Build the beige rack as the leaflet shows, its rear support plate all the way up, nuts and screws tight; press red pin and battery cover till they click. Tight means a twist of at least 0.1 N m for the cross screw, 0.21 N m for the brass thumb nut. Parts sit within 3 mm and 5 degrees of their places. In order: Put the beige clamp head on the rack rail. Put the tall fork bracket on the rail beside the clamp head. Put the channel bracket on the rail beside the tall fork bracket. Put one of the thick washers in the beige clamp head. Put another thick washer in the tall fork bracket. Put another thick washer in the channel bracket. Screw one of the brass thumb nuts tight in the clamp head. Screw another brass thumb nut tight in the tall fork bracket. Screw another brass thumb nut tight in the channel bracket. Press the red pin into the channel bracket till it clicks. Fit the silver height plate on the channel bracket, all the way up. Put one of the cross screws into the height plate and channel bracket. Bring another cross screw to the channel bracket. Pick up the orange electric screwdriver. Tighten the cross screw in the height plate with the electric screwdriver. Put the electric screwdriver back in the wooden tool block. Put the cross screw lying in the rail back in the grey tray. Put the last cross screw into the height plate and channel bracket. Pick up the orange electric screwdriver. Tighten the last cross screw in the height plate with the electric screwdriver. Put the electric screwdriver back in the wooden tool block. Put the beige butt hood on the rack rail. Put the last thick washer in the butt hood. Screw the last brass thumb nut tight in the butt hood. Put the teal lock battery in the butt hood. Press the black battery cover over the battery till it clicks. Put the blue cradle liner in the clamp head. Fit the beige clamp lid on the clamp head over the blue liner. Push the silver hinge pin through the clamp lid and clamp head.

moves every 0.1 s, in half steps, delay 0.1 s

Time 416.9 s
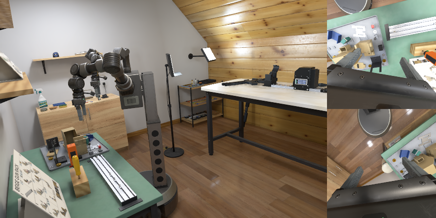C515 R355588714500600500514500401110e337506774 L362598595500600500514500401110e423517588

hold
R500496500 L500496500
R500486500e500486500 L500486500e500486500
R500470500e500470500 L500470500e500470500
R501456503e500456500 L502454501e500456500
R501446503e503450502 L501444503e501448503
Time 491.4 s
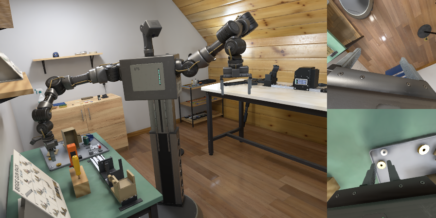C515 R312656569501600500443500582031e320547616 L582564518500600500597500475110e611483571

R487504502
hold
hold
hold
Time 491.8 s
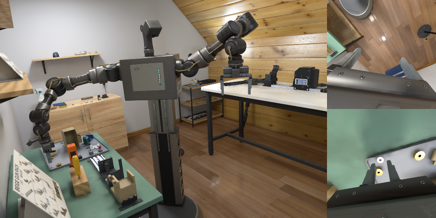C515 R307657570500600500446500584031e320548616 L582564518500600500597500475110e611483571

R504514498e503502488
R507528497
R508540495
R504544498
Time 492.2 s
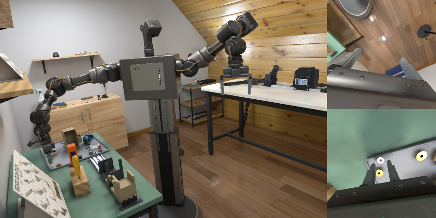C515 R308660570500600500446500584031e320549614 L582564518500600500597500475110e611483571

R501538498
R500528500
R500516500
hold
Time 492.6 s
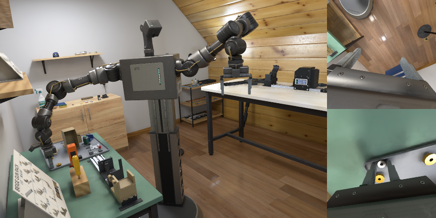C515 R308667569500600500446500584031e322553611 L582564518500600500597500475110e611483571

hold
hold
R502504501500500500482
hold
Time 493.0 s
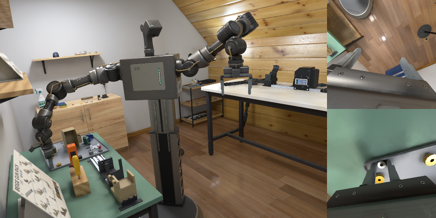C515 R308667569500600500446500584031e322553611 L582564518500600500597500475110e611483571

hold
R500504500
R500500500
R500484500
R501460498500502500500
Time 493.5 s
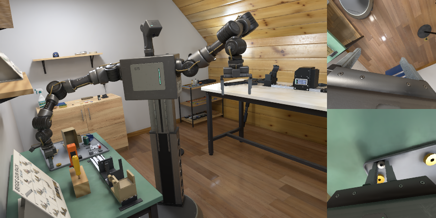C515 R309667569500600500446500584021e322553611 L582564518500600500597500475110e611483571

R514430492500506500500
R534416486501514498500
R567424475501524498500
R595448467501534498500
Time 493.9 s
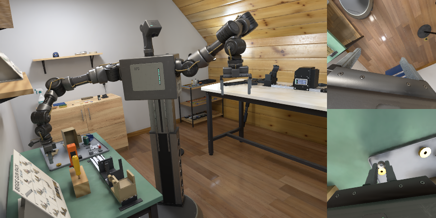C515 R311656568500600499450500587021e320547615 L582564518500600500597500475110e611483571

R615468465500540500500e505490473
R620476468500542500500e507492465
R622478476501542498500
R622478480501542498500
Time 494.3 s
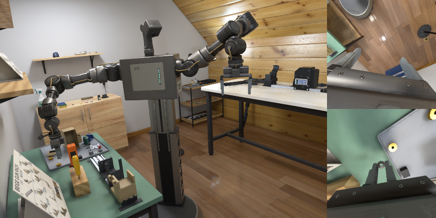C515 R331648562499600499473500596021e321544611 L582564518500600500597500475110e611483571

R624476481501542498500
R624478481501542498500
R624478481501542498500
R623480479500544500500e539502413
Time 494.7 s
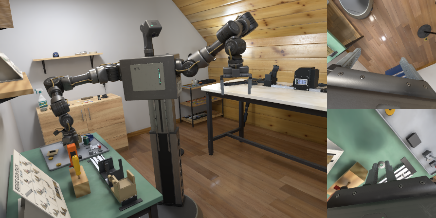C515 R355644558500600500500500600021e324546601 L582564518500600500597500475110e611483571

R622480476500544500500
R621478470500544500500e559488395
R620476465501544498500e570482393
R616478456501544498500e585470388
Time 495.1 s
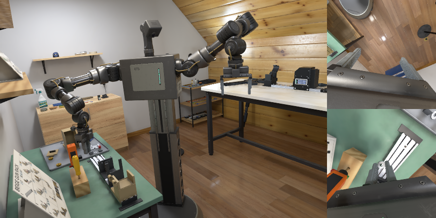C515 R378640553500600499529501596021e332546584 L582564518500600500597500475110e611483571

R610484445501544498500e589472395
R602492436500544500500e595486406
R598496424500544500500
R590498414500542500500
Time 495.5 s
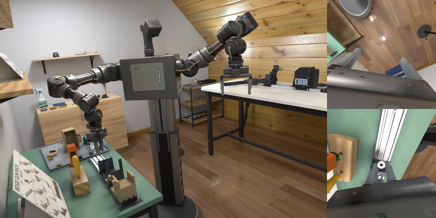C515 R400637543500600500555500584021e349541564 L582564518500600500597500475110e611483571

R578506402500540500500
R566516400498538499500
R551540405498532499500
R536558417498526499500
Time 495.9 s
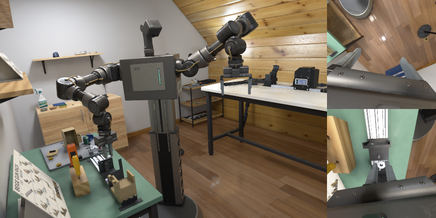C515 R415638526500600501575500566021e367544551 L582564518500600500597500475110e611483571

R523560435498518499500
R513548452497512501500
R506528475497506501500
R502512489
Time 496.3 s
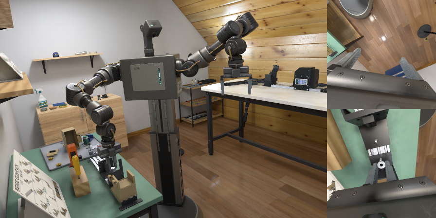C515 R421648512500600501584499554021e379551547 L582564518500600500597500475110e611483571

R498502499
hold
hold
hold
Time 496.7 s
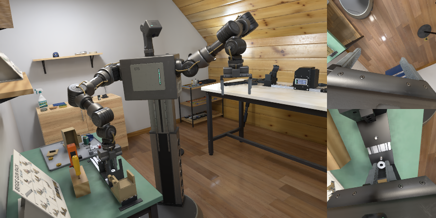C515 R422649511500600500584500554021e381553546 L582564518500600500597500475110e611483571

R500516500e509504496
R500532500
R500542500
R500540500
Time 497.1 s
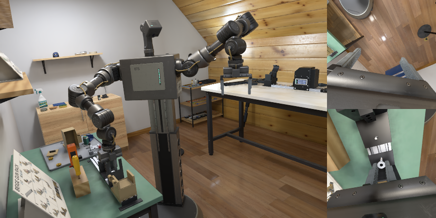C515 R421651511500600500584500554021e382554546 L582564518500600500597500475110e611483571

R501532498500500500500
R500524500
R498512499
hold
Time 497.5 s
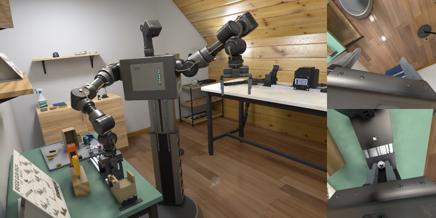C515 R422658510500600500584500554021e384558547 L582564518500600500597500475110e611483571

hold
hold
R500508500
R500516500
R500516500
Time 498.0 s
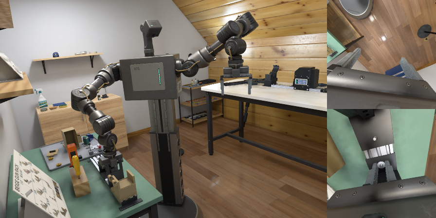C515 R422659510500600500584500554021e384559547 L582564518500600500597500475110e611483571

R500506500
hold
hold
R500502500500500500510
hold
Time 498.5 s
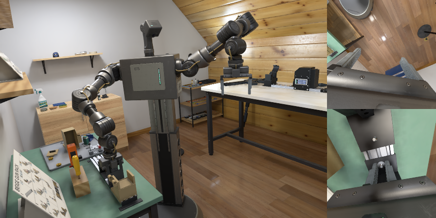C515 R421661511500600500584500554021e385560547 L582564518500600500597500475110e611483571

hold
hold
R500490500
R500472500
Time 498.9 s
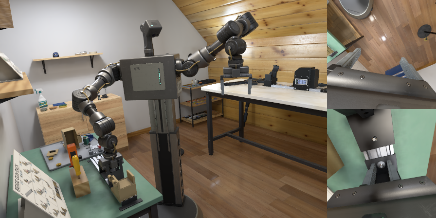C515 R422661510500600500584500554031e385560547 L582564518500600500597500475110e611483571

R498446499
R497426501
R488412512e465440500
R473408533500496500500e445434509
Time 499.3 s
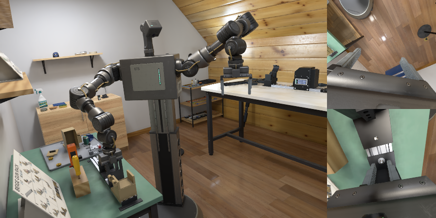C515 R421653510500600500584500554031e382555546 L582564518500600500597500475110e611483571

R451422554500492500500e422444525
R434446574501490498500e405458541
R419470587503490499500
R415482594503488499500
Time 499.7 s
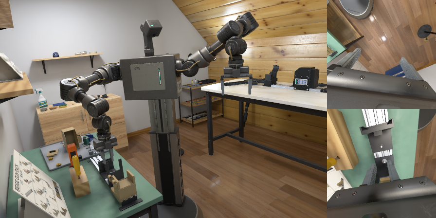C515 R414638519500600499582501557031e368544551 L582564518500600500597500475110e611483571

R415486594502488501500
R418488593500488500500
R419488591502488501500
R419488591503488499500
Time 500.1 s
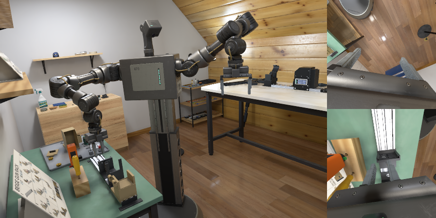C515 R398634536500600499578501563031e349541563 L582564518500600500597500475110e611483571

R419486591502490501500e423484589
R419486591500490500500e423482600
R418486593500488500500e430484607
R417486590500488500500e433488618
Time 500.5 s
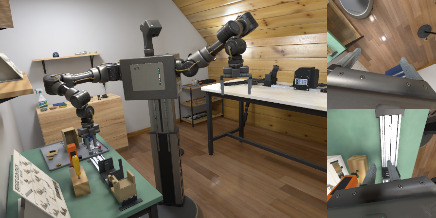C515 R382632554500600500573500569031e334538581 L582564518500600500597500475110e611483571

R419488591502488501500e442492622
R420488589502490501500e446492631
R420486589502488501500
R419486591500488500500
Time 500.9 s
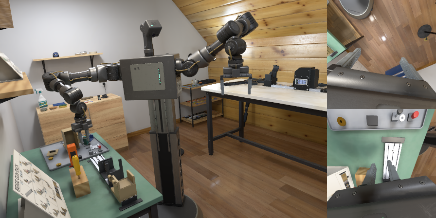C515 R367629571500600499567500574031e322537604 L582564518500600500597500475110e611483571

R419486591500488500500
R417486590500490500500
R419486591502490501500
R419486591502490501500
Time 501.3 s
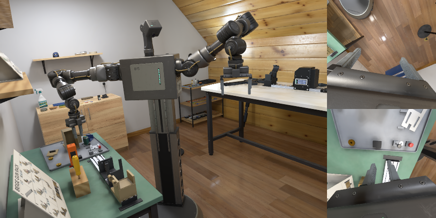C515 R351627589500600499561500579031e317536634 L582564518500600500597500475110e611483571

R418486588500488500500
R420488589500488500500
R419488591502488501500e534496617
R419488591502488501500e536480599
